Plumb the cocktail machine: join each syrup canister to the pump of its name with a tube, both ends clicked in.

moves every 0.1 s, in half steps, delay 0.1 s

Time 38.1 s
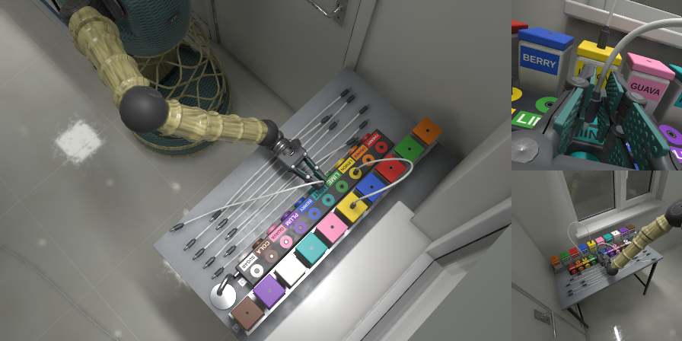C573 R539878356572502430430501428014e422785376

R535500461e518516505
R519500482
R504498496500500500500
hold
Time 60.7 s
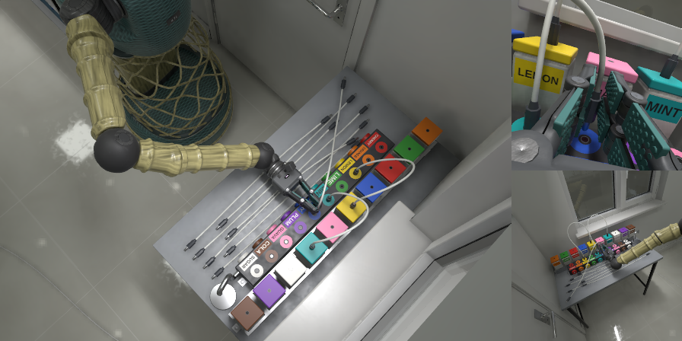C573 R532878340571498430430500429014e399806357

R494520497e507504502
R499518499e511504503
R501520501501500501500e510508502
R501524501e504514499
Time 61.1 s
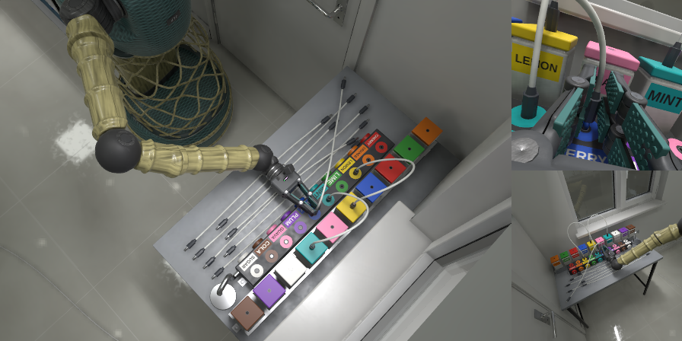C573 R532882339571499429429500429014e400807357

R500530500503500503500
R501536499504500504500
R501538499505500506500
R501546499507500507500
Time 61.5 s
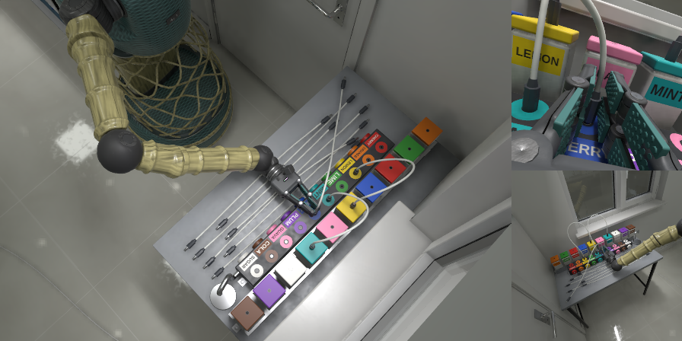C573 R532885339571499429429500429014e401809357

hold
R501534499
R500516500504500504500
R500500500501500501500
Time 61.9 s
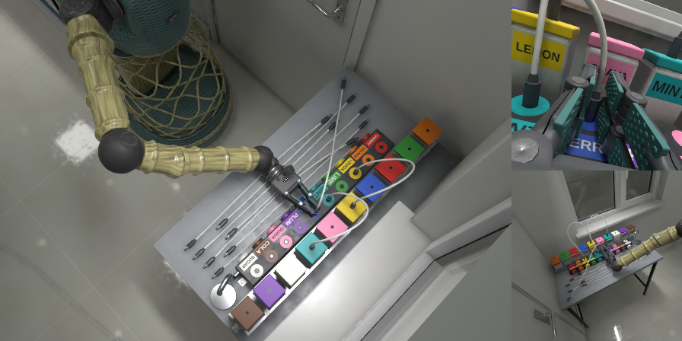C573 R532885339571499429429500429014e401810357

R500496500
hold
hold
R500496503500500500510
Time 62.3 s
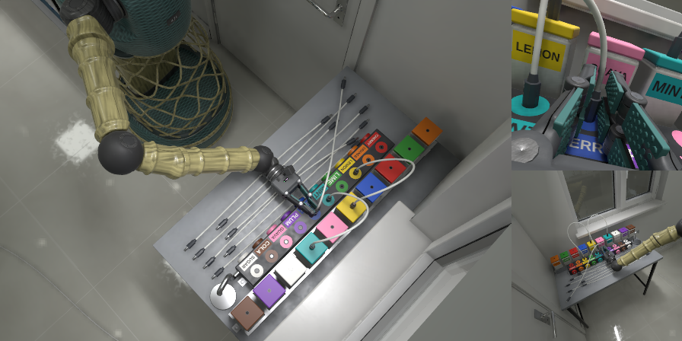C573 R532885339571499429429500429014e400809357

R500496503500500500508
hold
R499500501
hold
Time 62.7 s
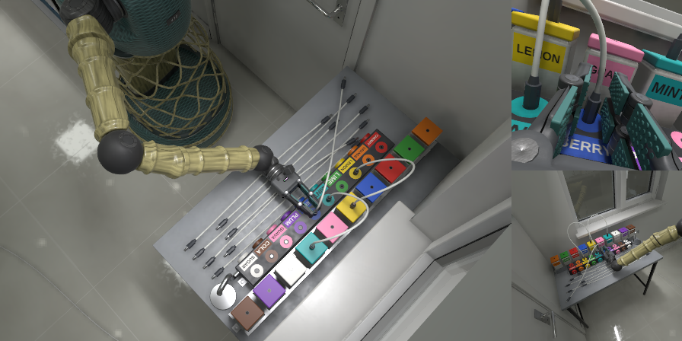C573 R532884339571499429429500429022e400809357

hold
R493500510
R480500522
R462500539
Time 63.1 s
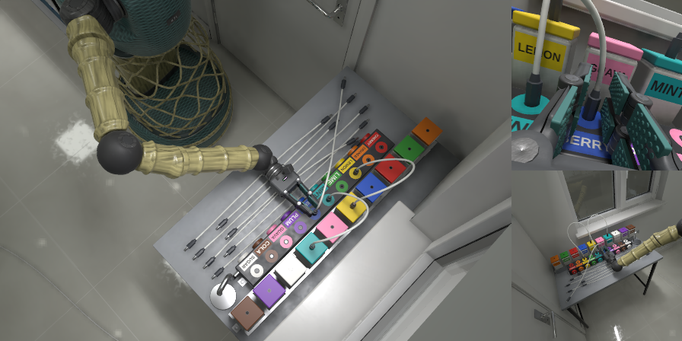C573 R530885341571499429429500429022e399809356

R448500552e478492494
R451496568507496502500e473480495
R469488587521488505500
R493482600537482510500
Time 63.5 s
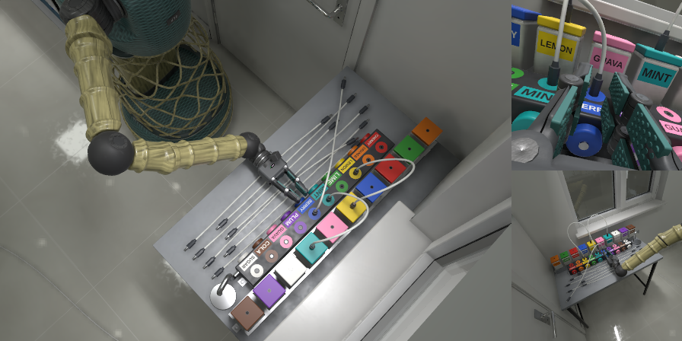C573 R520884356573506432432504427022e393805355

R513482604543478514500
R528488605548478518500
R535492604547478524500e508440520
R541492604549482528500
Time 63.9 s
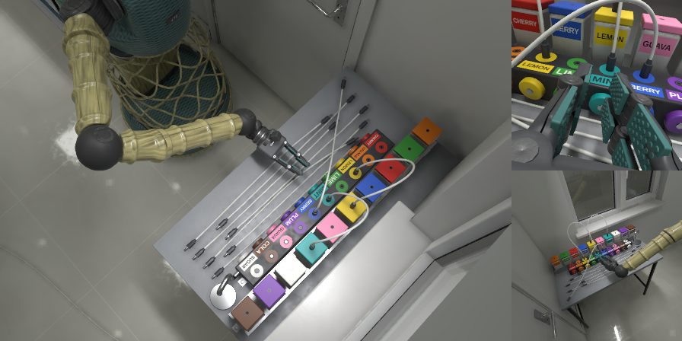C573 R525882377579535450442521422022e391795357

R544490605547486532500
R544494599543492534500
R541496590537498534500
R539496585534506534500
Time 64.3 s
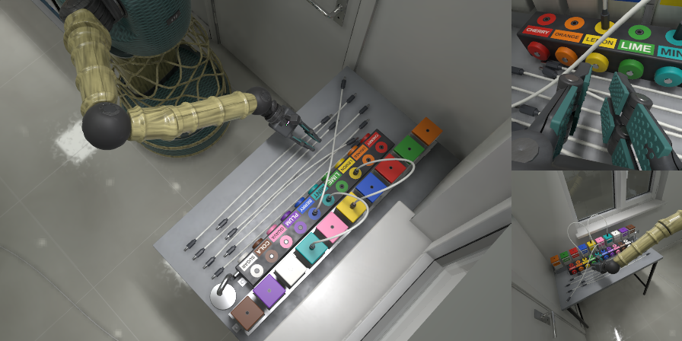C573 R533880398570565470440531427022e403779368

R539496582532514533500e580446570
R543498583530520535500e581484553
R544504585529526533500e586506551
R546506589529532533500e597502565
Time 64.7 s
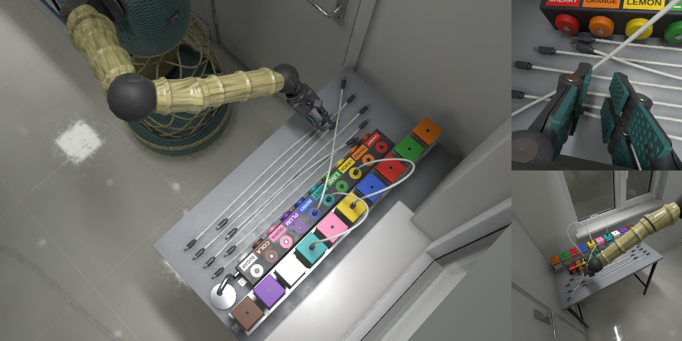C573 R543880415548585479423529444022e420773381

R548508595527538532500e603504576
R551506595525542529500e598520572
R551514592522546526500e594538565
R551520589523546522500e589546562
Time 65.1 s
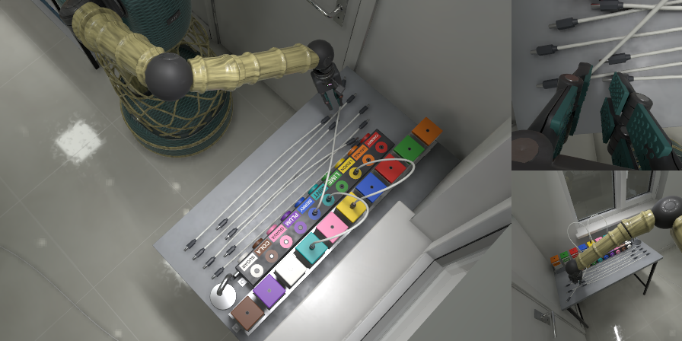C573 R555883438520597486404517480022e441777396

R551532586522548518500e582552560
R549542581521548516500
R537548559519542512500
R523548533515534508500
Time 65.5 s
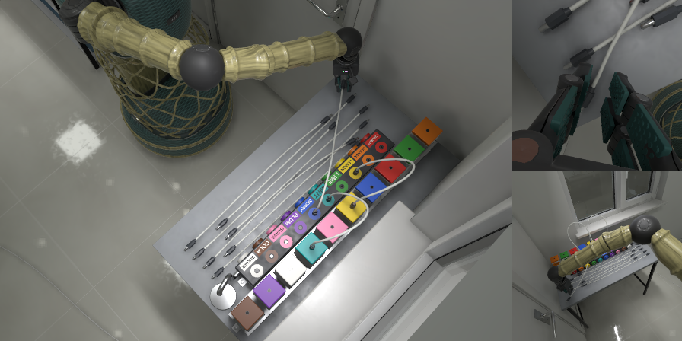C573 R563890452507600496401507511022e457789407

R508534514508520503500
R501514504503508500500
hold
hold
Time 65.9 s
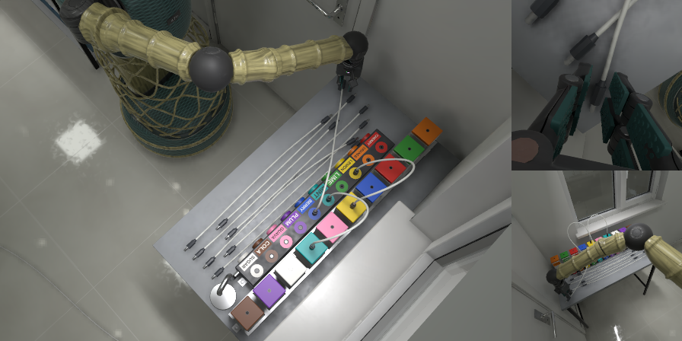C573 R564895454505600499402505521022e459793408

hold
R493520504500502500500
R487540507
R491546505500502500500
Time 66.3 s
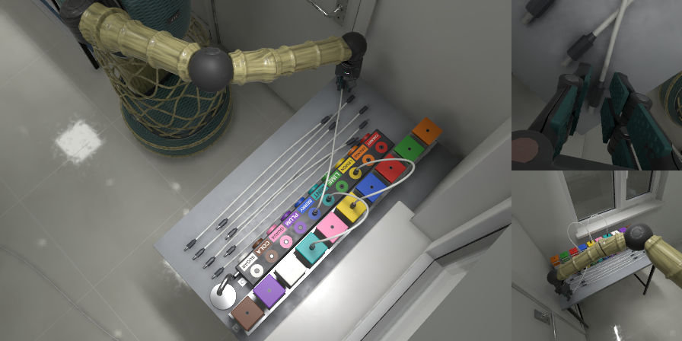C573 R563899455505600499402505521022e460794408

R499536499
R501522499
R500512500
hold
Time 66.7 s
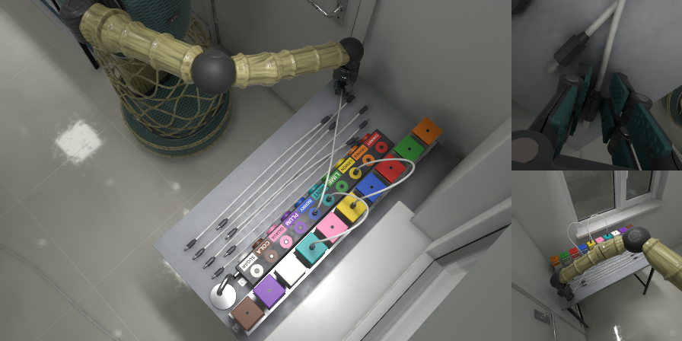C573 R563905455505600499403505522022e461797408

hold
R500500500500500500478
hold
hold
